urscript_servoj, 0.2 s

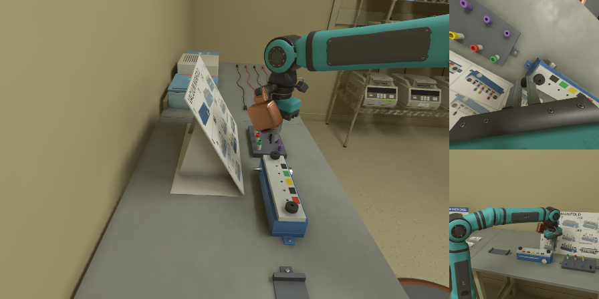R joints 54 3 101 0 75 -86, 426 -509 115, 0 -1 -100, -53 85 -1, 11. Base. Camera 745 104 468, -24 -82 -52, -97 25 6
servoj([0.9474, 0.0566, 1.7608, -0.0046, 1.3145, -1.5000])
rq_move(229)
set_base([0.000, 0.000, 0.0000])

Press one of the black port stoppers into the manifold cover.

servoj([0.8575, -0.0229, 1.8418, 0.0018, 1.3171, -1.4122])
rq_move(254)
set_base([0.000, 0.000, -0.0004])
